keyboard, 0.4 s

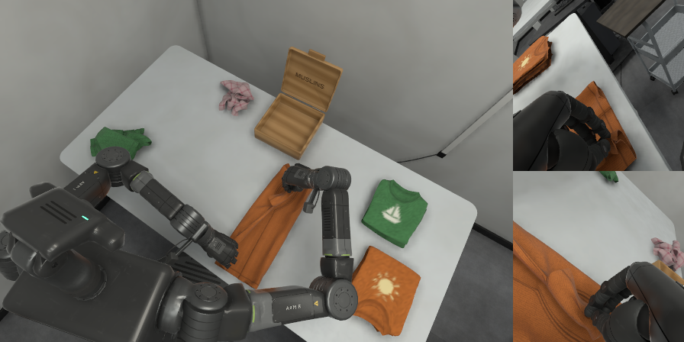R 109 999 376, 0 100 0, -83 0 55, 0, tips 15 51 120, 24 52 125, 4 56 126, -13 49 121, -27 50 110. L -115 1026 152, 0 100 -1, -84 0 55, 0, tips 19 -47 121, 23 -60 126, 5 -51 123, -12 -50 122, -28 -52 110. Base. Camera 1072, -1 91 41, 100 1 0

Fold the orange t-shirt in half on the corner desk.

R> d14 f24 s8 L> d6 f10 s3
